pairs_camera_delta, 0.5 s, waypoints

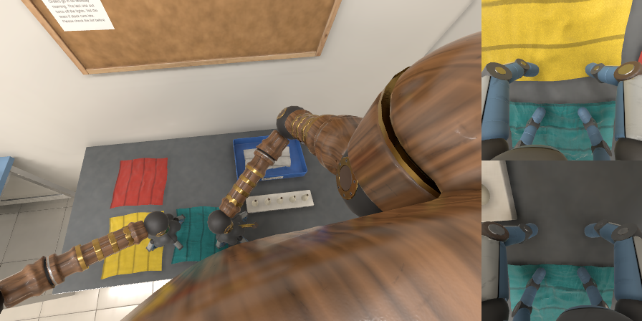R -29 328 971, 16 42 90, -67 71 -21, 109, tips 0 -69 179, 67 0 179, 0 59 177, -61 0 178. L -332 337 966, -16 44 89, -73 -66 19, 110, tips 0 69 179, 67 0 179, 0 -61 178, -61 0 178. Base. Head -28 64. Camera 1862, 0 -43 -90

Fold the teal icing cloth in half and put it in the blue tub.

R: position x=-5 y=-3 z=+5 rotation rx=+0.1 ry=-0.4 rz=+0.7 grip=-5 thumb thumb_x=+0 thumb_y=+4 thumb_z=+0 index index_x=-4 index_y=+0 index_z=+0 middle middle_x=+0 middle_y=+0 middle_z=+1 ring ring_x=+1 ring_y=+0 ring_z=+1 | L: position x=+6 y=-3 z=+5 rotation rx=+0.0 ry=+0.6 rz=-0.2 grip=-1 thumb thumb_x=+0 thumb_y=-6 thumb_z=+0 index index_x=-4 index_y=+0 index_z=+0 middle middle_x=+0 middle_y=-4 middle_z=+1 ring ring_x=-3 ring_y=+0 ring_z=+1 | base forward=+0 left=+0 turn_left=+0.0
